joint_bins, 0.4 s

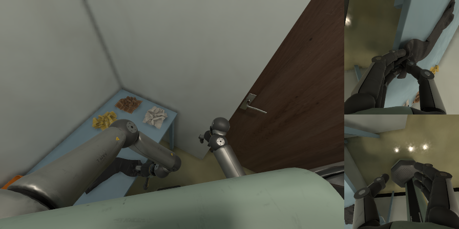R joints -12 10 -8 116 34 -104 107, 382 -271 935, 2 0 -100, -65 -76 -1, 57, tips 0 -38 145, 23 36 147, 0 36 147, -23 36 147. L joints 60 -16 -146 77 -83 -22 94, 324 160 825, 24 62 -75, 28 69 66, 1, tips 0 9 146, 23 0 146, 0 -9 149, -23 -1 146. Torso joints 941. Base. Head -9 54. Camera 126 -13 1658, 57 -9 -81, -15 -99 0

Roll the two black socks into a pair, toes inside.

128 128 128 128 128 128 128 115 128 128 128 128 128 128 128 128 128 128 128 128 144 147 136 157 147 119 124 0 128 127 127 128 129 128 128 129 127 128 128 128 128 128 128 128 128 128
